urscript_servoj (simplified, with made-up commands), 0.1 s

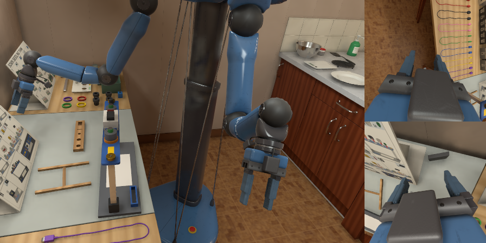R joints 55 20 87 18 -86 -32, 452 -629 167, 45 -10 -89, -34 -94 -7, 94. L joints 33 18 116 11 -100 4, 540 466 313, 56 14 -81, 47 -87 18, 51. Torso joints 770. Base. Camera 1064 508 813, -76 -39 -52, -49 87 8
right: servoj([0.9652, 0.3551, 1.5124, 0.3228, -1.5036, -0.5661])
right: rq_move(1)
left: servoj([0.5809, 0.3118, 2.0300, 0.2006, -1.7472, 0.0625])
left: rq_move(115)
set_torso([0.770])
set_base([0.000, 0.000, 0.0000])

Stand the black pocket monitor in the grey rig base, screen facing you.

right: servoj([1.0070, 0.4138, 1.3436, 0.3253, -1.3564, -0.6351])
left: servoj([0.5798, 0.3129, 2.0268, 0.1991, -1.7456, 0.0628])
